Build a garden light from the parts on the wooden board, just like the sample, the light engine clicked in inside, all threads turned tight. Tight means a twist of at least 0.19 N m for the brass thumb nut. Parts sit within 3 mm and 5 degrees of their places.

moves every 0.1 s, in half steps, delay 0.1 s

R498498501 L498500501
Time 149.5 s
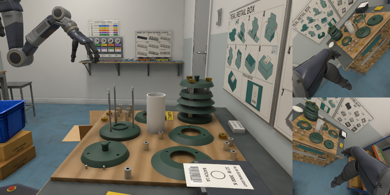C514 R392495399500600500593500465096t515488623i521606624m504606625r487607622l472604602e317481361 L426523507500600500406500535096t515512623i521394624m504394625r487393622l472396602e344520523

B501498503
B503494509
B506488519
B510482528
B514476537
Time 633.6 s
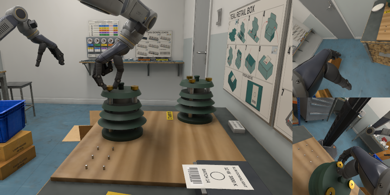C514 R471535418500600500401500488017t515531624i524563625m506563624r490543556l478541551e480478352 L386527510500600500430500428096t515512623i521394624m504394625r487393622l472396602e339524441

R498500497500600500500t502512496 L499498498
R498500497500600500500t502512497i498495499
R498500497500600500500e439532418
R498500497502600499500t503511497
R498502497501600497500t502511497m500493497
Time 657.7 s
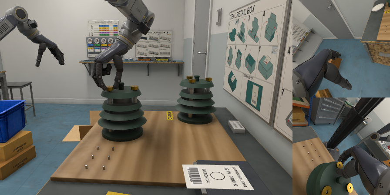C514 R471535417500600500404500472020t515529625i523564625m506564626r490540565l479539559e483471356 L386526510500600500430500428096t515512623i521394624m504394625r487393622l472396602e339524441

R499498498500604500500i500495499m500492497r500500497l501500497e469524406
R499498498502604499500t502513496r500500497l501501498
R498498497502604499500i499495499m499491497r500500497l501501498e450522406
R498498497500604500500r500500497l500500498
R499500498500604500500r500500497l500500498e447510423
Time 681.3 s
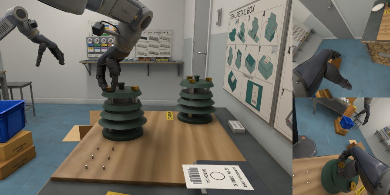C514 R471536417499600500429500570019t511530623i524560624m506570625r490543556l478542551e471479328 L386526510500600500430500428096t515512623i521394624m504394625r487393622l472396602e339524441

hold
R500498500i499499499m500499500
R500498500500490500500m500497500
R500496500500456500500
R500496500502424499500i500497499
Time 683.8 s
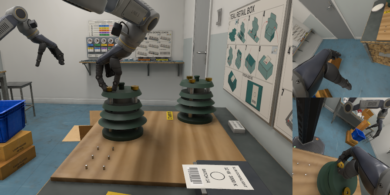C514 R471536417499600500410499544014t510532623i524558624m506564625r490540560l479540554e476477338 L386526509500600500430500428096t515512623i521394624m504394625r487393622l472396602e339524441

R498504501t509524491i497491497m499486495l500501498
R498504501t509521493i498493497m499488495
R498504501502506499500t509519494i498494498m499489496r500501499l500501499e499496496
R498504501501532497500t509518495l500501499
R498504501499552498500t508519494m500488496r499501499
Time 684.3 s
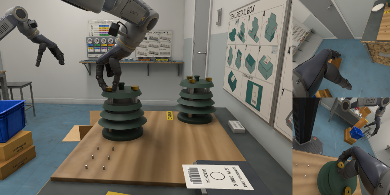C514 R471536418500600500413500549015t512531624i524559625m506564625r490541557l478541552e476477336 L386526510500600500430500428096t515512623i521394624m504394625r487393622l472396602e339524441

R498504501500540500500t508523492i497491496m500487495r499501499
Rt508525491i497490496m500486494
R500504500t509526490i497489496m500485494r500501499
Rt509528489i497488496m499484493
R500502500t507522492i498491496m499488495
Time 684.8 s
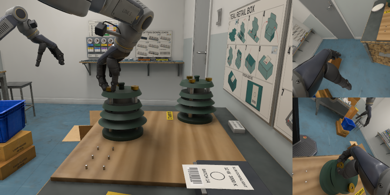C514 R471536418500600500426500567015t512531624i524559625m506564625r490543556l478542551e472479330 L386526510500600500430500428096t515512623i521394624m504394625r487393622l472396602e339524441

R500500500t502508498i499497499m500496499
R500496500t500499500i500501500m501501500
Rt500498500i500502500m501502500
Rt501497500i500503500m500503500
Rt501496500i500503500m500503500
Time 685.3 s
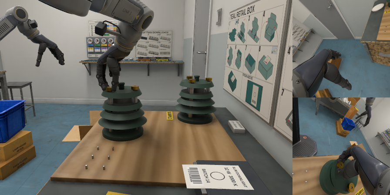C514 R471536418500600500426500567020t511529624i524561625m506567626r490543556l478542551e472479330 L386526510500600500430500428096t515512623i521394624m504394625r487393622l472396602e339524441

hold
Rt500498500i499502500m500500499
Rm500499500
Rm500499500
R497498499500498500500i500500499
R497498499500472500500i500499499e519488526
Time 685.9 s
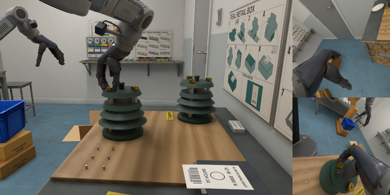C514 R471536418500600500426500567026t512526624i524565625m506568625r490543556l478542551e472479329 L386526510500600500430500428096t515512623i521394624m504394625r487393622l472396602e339524441

R499496498500432500500
R498496501500408500500i500499500
R498496504500400500500i500501501r500499501l500500501e541472598
R497494502500398500500t501500500i500502501r500499502l500498504
R497494499499398498500t502500501i500503501r500498506l500499503e524468594
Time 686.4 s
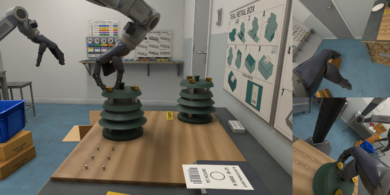C514 R471535418500600500400500501026t512526624i524565625m506568625r490542556l478542551e480474346 L387526510500600500430500428096t515512623i521394624m504394625r487393622l472396602e339524441

R497496499499422498500r500499504l501498505
R497498499498464501500t502500500l500500503
R498498497500492500500i500501500r500500502l500500503
Rl500500502
R499500498r500500502
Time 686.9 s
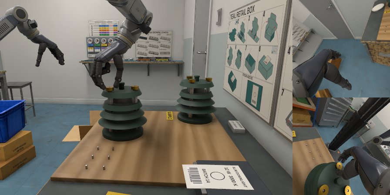C514 R471535418500600500410500457027t515526624i524567625m506568625r490541562l478540557e483470360 L386526510500600500430500428096t515512623i521394624m504394625r487393622l472396602e339524441

Rr500500502
Rt500503500i500496500m500495500r500500503l501499502
R498504501t500504500i500495500
R498508501t500504500i500495500m500495500
R497506499t500499500m500498500
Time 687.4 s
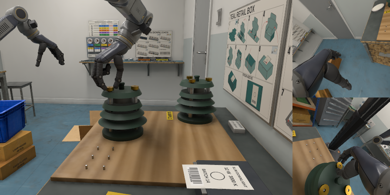C514 R471535418500600500410500457021t515528624i524564625m506564626r490541565l479539560e483470360 L386526510500600500430500428096t515512623i521394624m504394625r487393622l472396602e339524441

Rt501515496i499493498m500492497r500500499l500500499
R499502498500506500500t503532487i498486494m500485492r500500497l501500497
R499504498500514500500t506543478i497480491m499480489
R499504498500526500500t505538481i497483493m499482490r500500497l501500497
R497504499500540500500t506539480i497483493m499479490r500500497l501500497e496508472
